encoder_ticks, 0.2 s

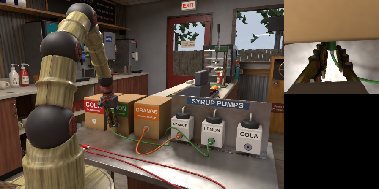R joints -13 25 21 90 -9 32 31, 679 132 869, 23 -4 -97, -18 -98 -1, 20. Torso joints 147. Base. Camera -417 -403 1264, 94 31 -18, 31 -95 -1
1895,2328,2292,3069,1941,2414,2406,20,147,0,0,2048

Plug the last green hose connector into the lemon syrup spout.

1904,2345,2285,3042,1941,2396,2395,0,147,0,0,2048
